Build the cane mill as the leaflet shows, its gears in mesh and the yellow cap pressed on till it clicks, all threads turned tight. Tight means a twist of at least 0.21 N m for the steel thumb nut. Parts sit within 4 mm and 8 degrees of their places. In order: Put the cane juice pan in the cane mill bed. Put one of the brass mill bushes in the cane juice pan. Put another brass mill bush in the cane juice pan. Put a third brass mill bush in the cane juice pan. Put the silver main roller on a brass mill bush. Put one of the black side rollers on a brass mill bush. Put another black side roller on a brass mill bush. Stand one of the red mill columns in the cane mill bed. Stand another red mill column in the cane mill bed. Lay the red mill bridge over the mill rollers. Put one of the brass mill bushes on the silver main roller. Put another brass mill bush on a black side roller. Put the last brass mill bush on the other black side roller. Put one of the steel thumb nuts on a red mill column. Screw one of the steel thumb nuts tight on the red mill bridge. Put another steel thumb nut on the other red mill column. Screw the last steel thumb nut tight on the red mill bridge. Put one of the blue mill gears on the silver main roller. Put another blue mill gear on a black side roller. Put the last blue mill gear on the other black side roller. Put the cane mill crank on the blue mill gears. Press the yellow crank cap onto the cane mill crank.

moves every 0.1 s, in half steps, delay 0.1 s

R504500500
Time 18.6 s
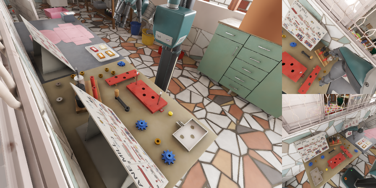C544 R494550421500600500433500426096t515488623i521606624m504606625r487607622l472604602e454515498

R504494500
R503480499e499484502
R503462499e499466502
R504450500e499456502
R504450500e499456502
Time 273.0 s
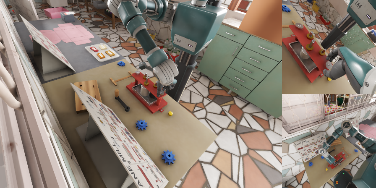C544 R539615379500600500527500596036t515521624i524572625m506572625r490540566l478539559e490529407

R509500501501380498500e513606473
R504500500501382498500
R504500500500398500500
R507498500500424500500
R506500502500454500500
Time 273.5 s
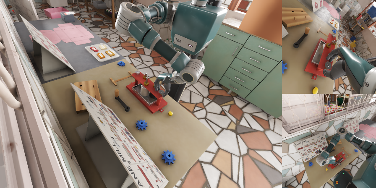C544 R540615379500600500439500579036t515521624i524572625m506572625r490540566l478539559e495540402

R503500502500478500500
hold
hold
R503500502500486500500t500503500i500498500m500497500e497512501
R503500502500472500500t500505500i500496500m500495500e494524501
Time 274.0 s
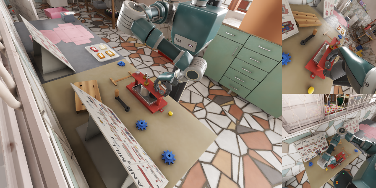C544 R540615379500600500429500570035t515522624i524572625m506571625r490540566l478539559e496540401

R503500502500478500500i500496500m500495500
Rt500504500i500496500m500495500
R502500501t500504500i500496500m500495500
R502500501500504500500t500499500i500496500m500495500e496510502
R502500501500524500500i500496500m500500499e490538505
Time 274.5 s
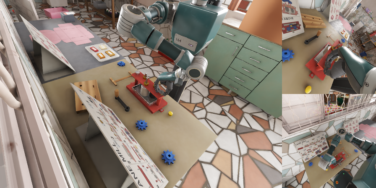C544 R540615379500600500423500564025t515526625i524565625m506565626r490540566l478539559e495543401

R502500501500550500500t500502499i499500500m500499499
R502500501500582500500t500510498i499497499m500495498r500500499l501500499
R502500501499606502500t501516496i499494498m499492497r500500497l501500497e474500519
R503500502500618500500t501514497e465486525
R503500499500622500500t501514497m499492498r500500497
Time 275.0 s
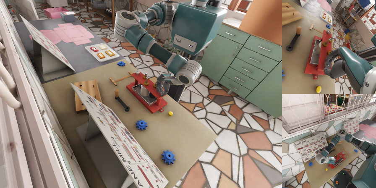C544 R540615379499600501487499599022t515527624i524564625m506565625r490540563l479539557e489547406

R503500499498622499500i499494498m500491497r500500497l501500498
R502500501497622501500t501514496l501500498e433526566
R502500501499622502500t501515496i499493498r500500497l500500498
R503500499500622500500t501517495i499492498m500490496r500500497l500500498
R501500498498620499500m500489496l500500498
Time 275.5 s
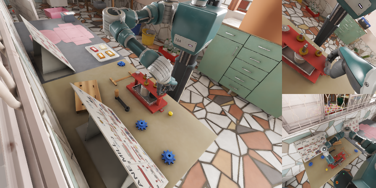C544 R540615379499600501583500556021t515528624i524564625m506565625r490540559l479539554e473551423

R500500500497620501500r500501498l500501498
R500500500499616502500
R501500498500610500500e471432563
R503500499498582499500r499501499l500501499e491416532
R502500501497548501500e501428513
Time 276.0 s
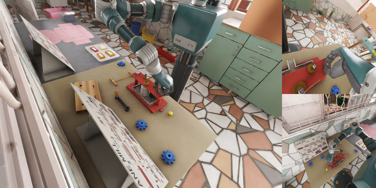C544 R540615379501600501593500464021t515528624i524564625m507565625r490541557l479541552e464538440

R502500501499526502500e506446502
R500500500501520503500r500501499l500501499e510452495
R500500500501520503500e515448491
R503500499499522502500e523440486
R504502500500520500500e537424476
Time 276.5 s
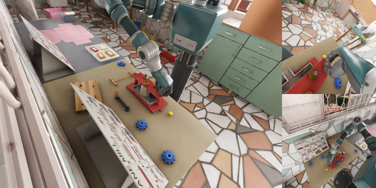C544 R540615379500600501584500445021t515528624i524564625m507565625r490542556l478542551e468524438

R506502502500520500500e569392456
R506500502502520501500
R502500501501520503500
R502500501500522500500e581432464
R500500500499522502500t503518495i498493498r500501500e542470482
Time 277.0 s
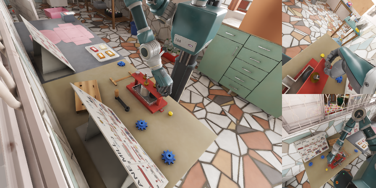C544 R540615379500600501572500431021t515527624i524563625m507564625r490542556l478542551e490498426

R500500500499524502500e512492496
R500500500500524500500
R502500501500524500500e510494495
R502500501502524501500e513494492
R502502501502524501500
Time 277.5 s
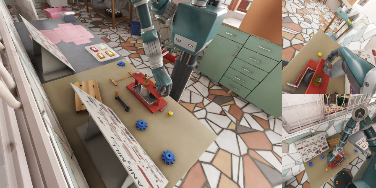C544 R540615378500600500556500417021t516528624i524564625m507564625r490543556l478542551e493496425

R502502501500524500500
R502500501500524500500
R502500501499524502500
R502502501499524502500
R502502501500530500500t500517495
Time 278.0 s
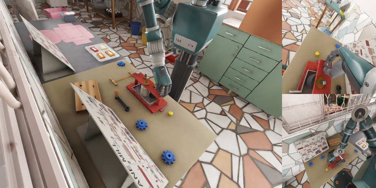C544 R540615378500600500537500407021t517528624i524564625m507564625r490543556l478542551e499493422

R503500499500556500500e529498481
R503500499500582500500e520514473
R503502499500600500500e496540466
R501502498500608500500e467576459
R501502498502614501500e447618454
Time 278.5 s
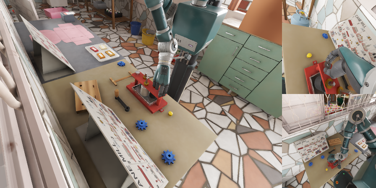C544 R540615378501600499466500406021t516527624i523563625m507564625r490543556l478542551e500501415

R503502499502620501500e443656449
R502500501502608501500e458660458
R502500501502586501500e481626471
R503502502499556502500
R503502502499526502500
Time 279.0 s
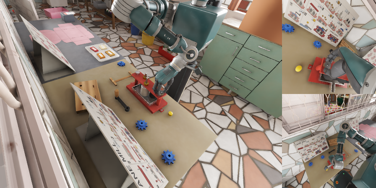C544 R539615379500600501408500461021t516527624i524563625m507564625r490543556l478542551e491532406

R503500499
hold
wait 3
R501502498
hold
hold
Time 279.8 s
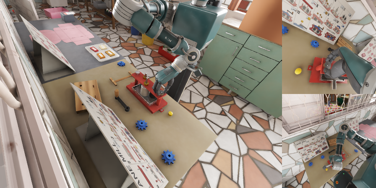C544 R539615378500600501407500464021t515527624i523563625m507564625r490543556l478542551e492532405

R501500498500506500500t500514496i499496499m499492497e494518501
R503500499500510500500t500505499i500499500m500497499e493528500
Rt500499500i500501500m500501500e496522500
Rt501499500i500501500
R502502501500494500500t501498500i500502500m500502500
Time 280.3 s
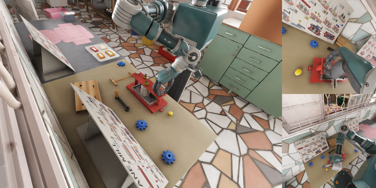C544 R539615378500600501405500468024t514525624i524564625m506565626r490543556l478542551e491536405

R502502501500484500500t501498500i500503500m500502500
R502500501500466500500t500495500i500507500m500507500r500499501l500499501e480496516
R502498501500444500500r500498504
R502500501498418499500t500498500m500504500r500499504l500499504
R502500501498396499500r500499507l501497505
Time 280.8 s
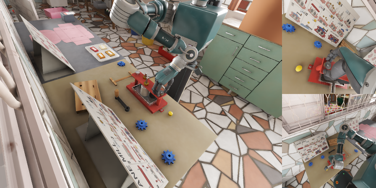C544 R539615378500600501420501441036t515521624i524571625m506572626r490541558l478541552e485533411

R503498502500386500500i500501500l501498506e420486591
R503498502500382500500r500499505
R502498501499382497500r500500502l500500503e442468601
R503498499499384497500r500500501
R504498500499396497500r500500501e498426547
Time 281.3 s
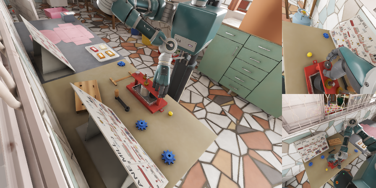C544 R539615379499600501509501400036t515521624i524572625m506572626r490540565l478539559e470525433

R504498498499406497500
R504498498499414497500e573386471
R503496495499420497500
R501496498498424499500e596422448
R501498498500422500500e563468458
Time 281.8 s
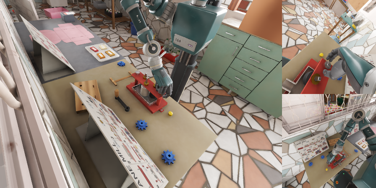C544 R540615378500600500578500438036t515521624i524572625m506572626r490540566l478539559e488500426

R501500503503406499500e532506461
R500502504503392499500e506536461
R501502503502384501500e490558460
R502502501502384501500e483576460
R504500500502384501500e484590459
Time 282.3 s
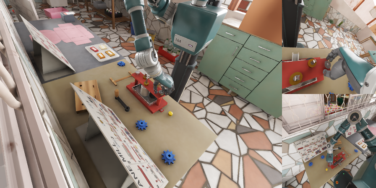C544 R539615378500600500597500523036t515521624i524572625m506572626r490540566l478539559e490510417

R504500500501384498500e488598459
R506500499501382498500e499600457
R506500499500384500500e517584456
R506500499500384500500e524576459
R507498500500382500500e523584465
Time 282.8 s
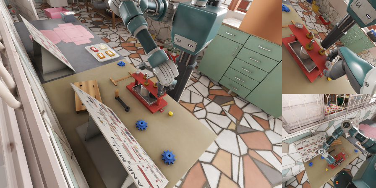C544 R539615378500600500529500596036t515521624i524572625m506572626r490540566l478539559e490531406

R506498502501382498500e517594473
R506500502500392500500e512588482
R506500502500416500500
R506500502500444500500
R504498500500472500500
